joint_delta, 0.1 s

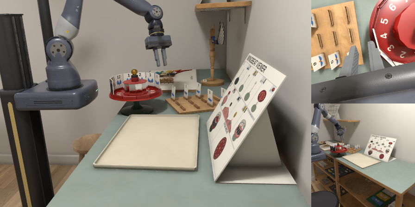R joints -18 30 92 -23 57 -86, 498 62 203, 15 -30 -94, -90 -44 0, 20. Torso joints 585. Base. Camera 627 -1249 398, -12 95 -28, 99 11 -5

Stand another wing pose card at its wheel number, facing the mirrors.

R510576416578510459500 B500500500
